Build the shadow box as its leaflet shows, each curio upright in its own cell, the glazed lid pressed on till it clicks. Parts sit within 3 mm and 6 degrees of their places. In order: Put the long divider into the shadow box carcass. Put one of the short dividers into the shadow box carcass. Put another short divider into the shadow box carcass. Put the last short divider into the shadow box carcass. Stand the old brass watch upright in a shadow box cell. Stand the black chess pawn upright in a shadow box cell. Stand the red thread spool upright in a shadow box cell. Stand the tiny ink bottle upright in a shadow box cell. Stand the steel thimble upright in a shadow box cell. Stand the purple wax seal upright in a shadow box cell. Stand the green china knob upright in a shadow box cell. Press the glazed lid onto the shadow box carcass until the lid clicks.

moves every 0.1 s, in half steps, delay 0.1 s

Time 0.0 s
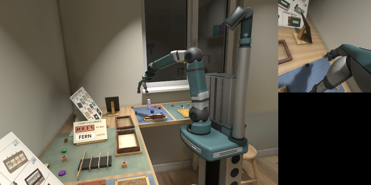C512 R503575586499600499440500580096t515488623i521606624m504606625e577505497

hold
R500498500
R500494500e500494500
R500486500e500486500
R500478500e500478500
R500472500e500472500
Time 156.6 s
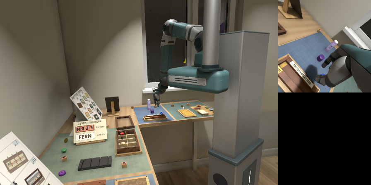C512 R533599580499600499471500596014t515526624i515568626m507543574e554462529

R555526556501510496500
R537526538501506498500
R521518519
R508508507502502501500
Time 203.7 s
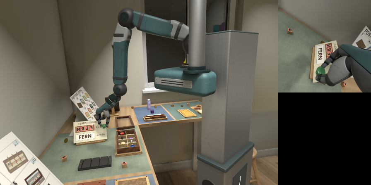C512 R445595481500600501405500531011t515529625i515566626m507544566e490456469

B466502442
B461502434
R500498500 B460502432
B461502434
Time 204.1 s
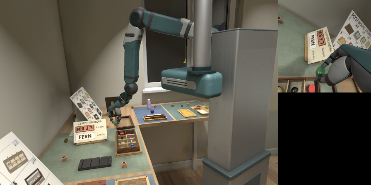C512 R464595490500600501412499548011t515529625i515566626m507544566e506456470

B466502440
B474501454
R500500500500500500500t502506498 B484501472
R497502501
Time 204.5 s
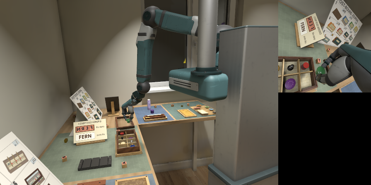C512 R480595495500600501420499560011t515529625i515566626m507544566e519456470

R497502501
hold
R500500500
hold
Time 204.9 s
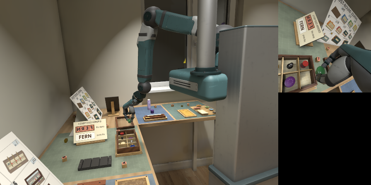C512 R479595495500600501420499560011t516529624i515566626m507544566e519456470

hold
hold
R500524500
R498548499500498500500
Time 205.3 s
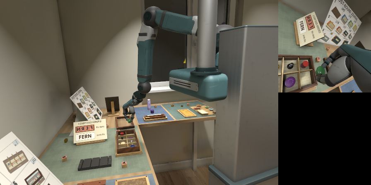C512 R479596495500600501420499560011t516529624i515566626m507544566e518457470

R498566499501498498500t500506499i501493498
R498570499501498498500
R498560499
R500546500
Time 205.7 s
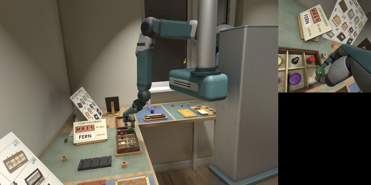C512 R479610495501600501419500559011t516528624i516565625m507544566e515470472

R500538500
R500532500
R500520500
hold
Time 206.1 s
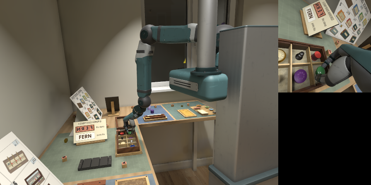C512 R479616495501600501419500559011t516528624i516565625m507544566e514476473

hold
hold
Rt500503499i500497499
Rt500501500i500499500
Rt500498500i500502500
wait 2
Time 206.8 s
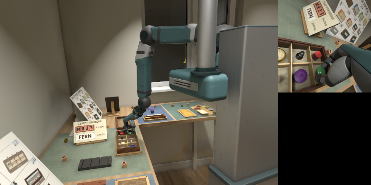C512 R479616495501600501419500559013t516527625i515566625m507544566e514476473

Rm500500501
Rm500500504
Rm499500506
Rm499500506
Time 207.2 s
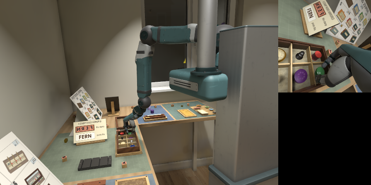C512 R479616495501600501419500559014t516526624i516567625m507543570e514476473

Rm500499503
Rm500500502
R500486500
R500464500m500501501
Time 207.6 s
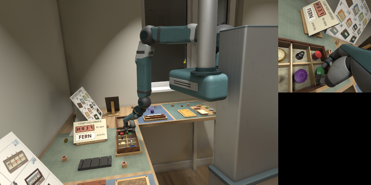C512 R479616495501600501419500559014t516526624i516567625m506543573e514476473

R500448500
R503446499m500500501
R500460500
R500482500
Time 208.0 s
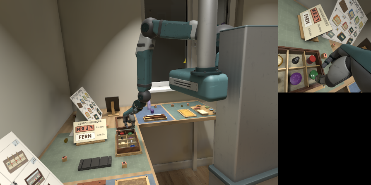C512 R479606495501600501419500559014t516526624i516567625m506543574e516466472

R500496500
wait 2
Rt499498500i499504500m500501501
Rt499484502i499520500m499503509
Rt499463498i500540494m497527534
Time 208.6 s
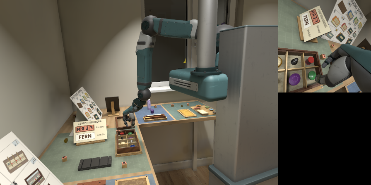C512 R479605495501600501419500559016t515525625i515569625m506544575e516466471

Rt499449489i501552485m496564539
Rt499454483i503542483m497579523
Rt499471484i506525486m500559503
Rt501487490m502529494
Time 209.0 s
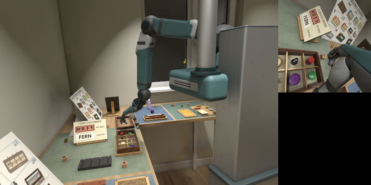C512 R479605495501600501419500559096t514473615i517623612m502610616e516466471

Rm502512495
Rt501497497
R497498492502496501500t501503503i500496504m500498502
R490498477504490500500
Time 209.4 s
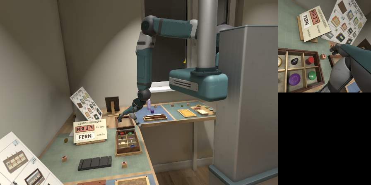C512 R479605495501600501419500559096t515464607i521629607m504629609e515466471

R485494455507482498500t500504504i500496504
R483492433508474497500t500503501i500499500m500499500
R483490418510468497500t500501501i500499501m500500501
R483490412512466498500t500501500i500498501
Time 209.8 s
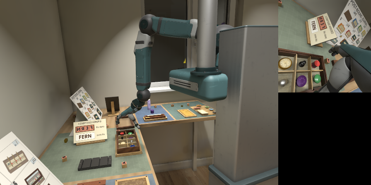C512 R476604485502600507411498546096t515469611i521625611m504625612e511464464

R483490412512466498500t500502501i500497502m500499501
R485492412510466497500t500499500i501500500m500499500
R485492412512466498500t500499500i500501500
R484490414511464500500m500501500
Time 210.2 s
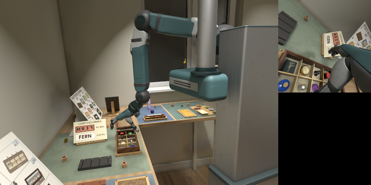C512 R473602467501599515403497522096t515470612i521623612m504624613e506462453

R486490415511466500500m500501500
R486490417511466500500
R487492418511466500500
R487490418513466501500
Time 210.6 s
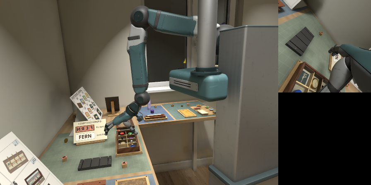C512 R469600451496597523400496497096t515469612i521625612m504625613e503460441

R486490417512466503500
R486490417512466503500
R486490417512466503500
R486490417512466503500
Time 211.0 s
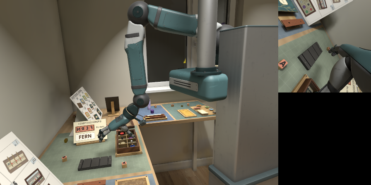C512 R466598435488595530404497472096t515468612i521624612m504625613e502459429

R489492418512468503500
R490492423510470502500
R493494435507474503500
R499496454506482502500
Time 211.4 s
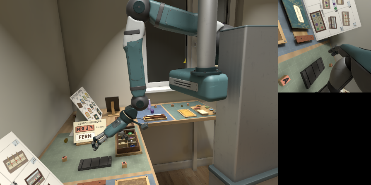C512 R463596419479592534413498451096t515468612i521625612m504625613e502458418

R503498471504490501500
hold
R501498496500498500500
hold
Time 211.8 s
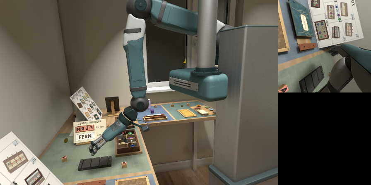C512 R463595414476591534416499445096t515468612i521625612m504625613e502458416

R500500500
B502500499
B510500494
B520500486
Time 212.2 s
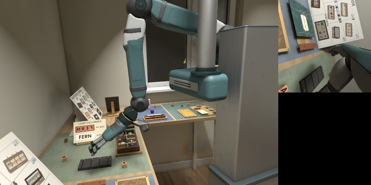C512 R463595414476591534417499445096t515468612i521624612m504625613e502458417

B532499475
B541498464
B550497459
R501500503 B557497456
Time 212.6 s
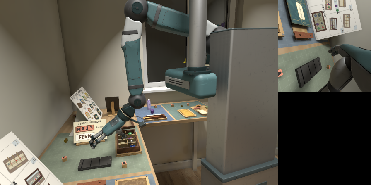C512 R459595434478591535414499449096t515468612i521624612m504625613e498458437

B564496453
B568495451
B570495451
B571495453
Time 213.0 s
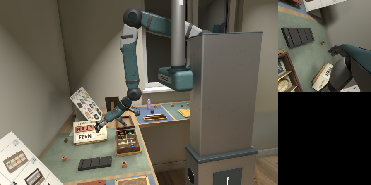C512 R456595476483591538408499461096t515468612i521624612m504625613e495458475

B570495455
B567495458
B563496463
B557497468
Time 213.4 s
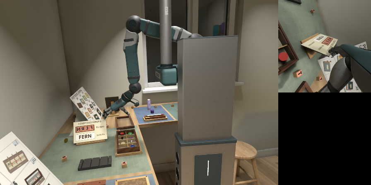C512 R459595520488591540404499473096t515468612i521624612m504625613e497458513

B549497473
B540497478
B529498485
R499498497 B518498493
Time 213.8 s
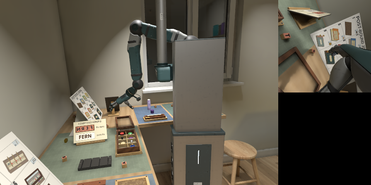C512 R464595549491591541402499482096t515468612i521624612m504625613e500458536

hold
hold
hold
R502500501
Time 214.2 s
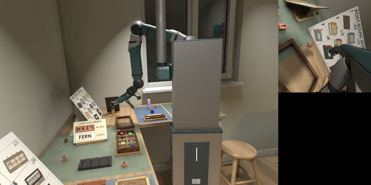C512 R464595551491591541402499482096t515468612i521624612m504625613e500458538

hold
hold
hold
hold
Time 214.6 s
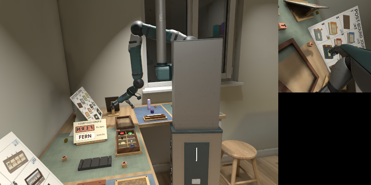C512 R464595552491591541402499482096t515468612i521624612m504625613e500458538

hold
R501516503 B500500500
R500532504502500501500
R499548508
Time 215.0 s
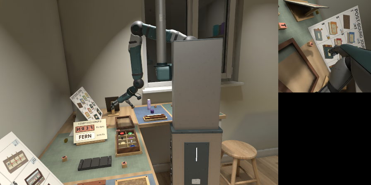C512 R464597552492591541402499482096t515468612i521624612m504625613e499461539

R498554510504498501500
R502548507
R501532503
R500516500
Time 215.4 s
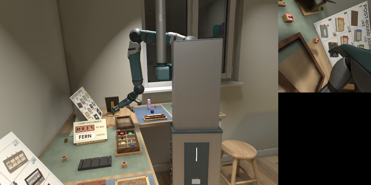C512 R464607554491590543402499481096t515468612i521624612m504625613e497471540

R500506500
R502500501500500500500
hold
hold
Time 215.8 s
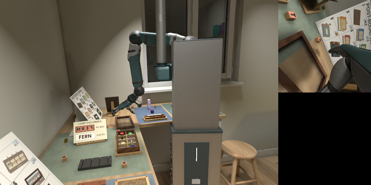C512 R464609554491590543402499482096t515468612i521624612m504625613e497472541

R500500500
R498512499
R498532499
R500548500
R500554500
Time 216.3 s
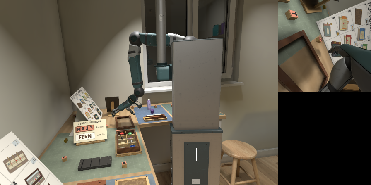C512 R464613554491590543402499481096t515468612i521624612m504625613e496477541

R501552498
R501544498
R501530498
hold
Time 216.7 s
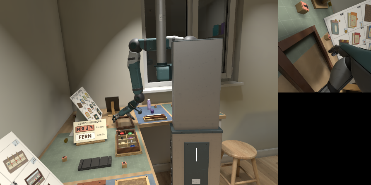C512 R464623554491590543402499481096t515468612i521624612m504625613e495486541

hold
hold
R500500500
Rt500506503i500494504m500494504
hold
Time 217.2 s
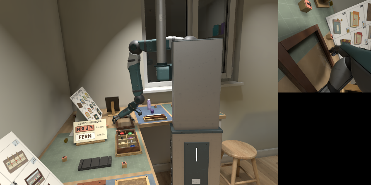C512 R464624554491590543402499481096t515469612i521623613m504624614e495487541

Rt500504502i500494504m500495504
Rt500497498m500495503
Ri501500500m500495504
Rm500495503
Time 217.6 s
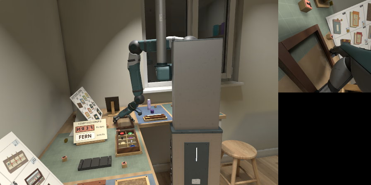C512 R464624554491590543402499481096t515470612i521619616m504617619e495487541

Ri500501499m500495503
Rt500503502i500497502m500499500
Rt500511506i499491504m500496500
Rt501519510i499485506m500494501
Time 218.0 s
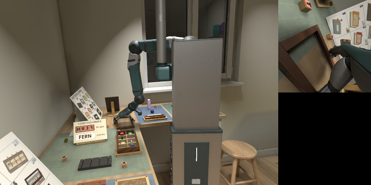C512 R464624554491590543402499481096t515470612i521617617m504615620e495487541

Rt501519509i500486505m500491501
Rt502518509i500487505m500490502
Rt502517507i500486505
hold
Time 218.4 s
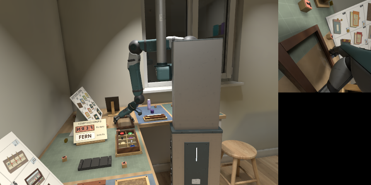C512 R464623554491590543402499481096t515474616i521615618m504614620e495487541

Rm500490502
R500492500
R500476500t499514505m500489502
R502460501
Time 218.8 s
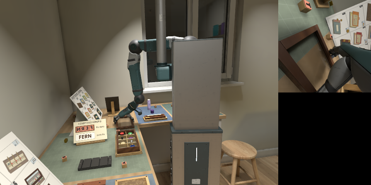C512 R464622554491590543402499481096t517476617i521616617m504615620e495485541

R509448506t496513504i499485505m500488502
R526446517500506500500
R551454533500512500500
R568468540500516500500t497511504m500487503
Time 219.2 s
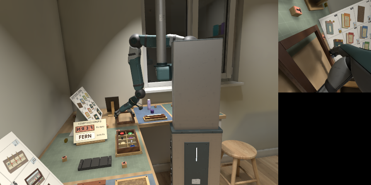C512 R469612557493590543401499485096t516477617i521616617m504615620e497475544

R573480539500516500500
R563488531500514500500
R547490523500510500500t497510504i500484506
R528494515500506500500
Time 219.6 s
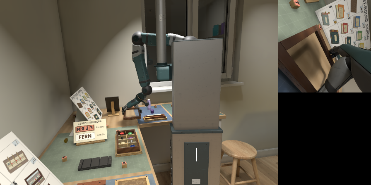C512 R482608563497590543400498495096t515476617i521616617m504615620e501472551

hold
R505498504
Rt498510504
R502500501500500500500
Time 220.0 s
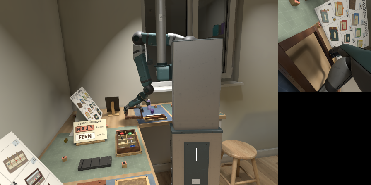C512 R483608564497590544400498497096t515475617i521615618m504614621e502472552

B497500501
B489500502
Rt498510503 B478500503
B466500504
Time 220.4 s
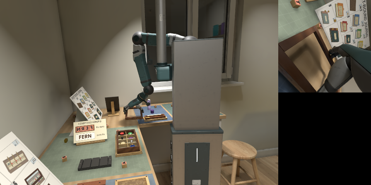C512 R482608560497590543400498496096t515475617i521615618m504614621e501472547

B455500505
B446500507
Rt497508503i499484505m501486503 B439500509
B434500511
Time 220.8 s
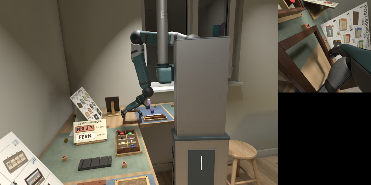C512 R480608536496590543400498493096t516476617i521615618m504614621e498472525

B431499512
B430499513
R500498500 B433499512
B438500510
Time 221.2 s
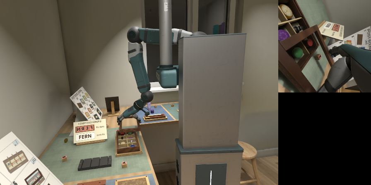C512 R477608504494590544401499490096t515476617i521615618m505614621e496472493

B444500509
B452500509
B462500508
B473500505
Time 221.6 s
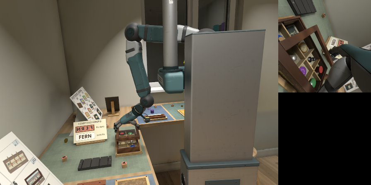C512 R475608481493590544401499488096t515476617i521615618m505614621e495472471

B485500503
hold
hold
hold
